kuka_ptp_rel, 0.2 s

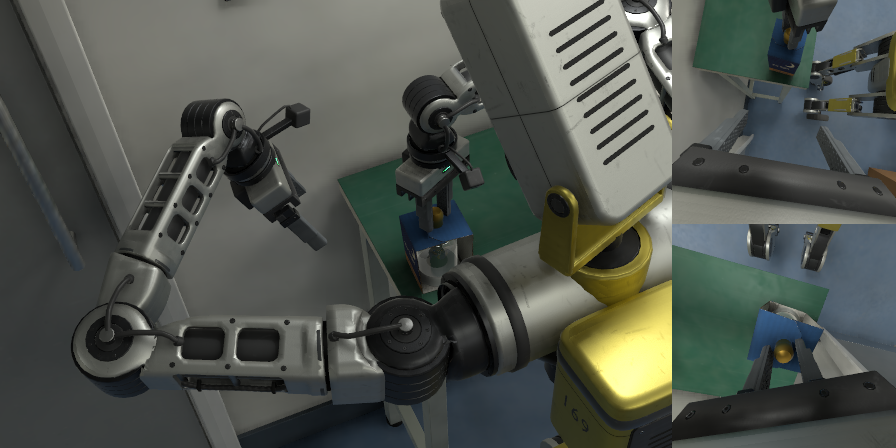R joints 105 10 -101 100 -76 79 -117, 371 29 126, 0 0 -100, -42 91 0, 32. L joints 100 69 -81 113 -60 89 -48, 371 223 224, -4 -42 -91, -100 9 0, 96. Torso joints 354. Base. Camera -425 404 1024, 68 -19 -71, -38 -92 -12

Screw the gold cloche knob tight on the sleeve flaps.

R: PTP_REL {A1 -1.48, A2 0.09, A3 1.45, A4 -0.01, A5 -1.42, A6 1.71, A7 -19.65}
R: GRIP(17.9)
L: GRIP(96.9)
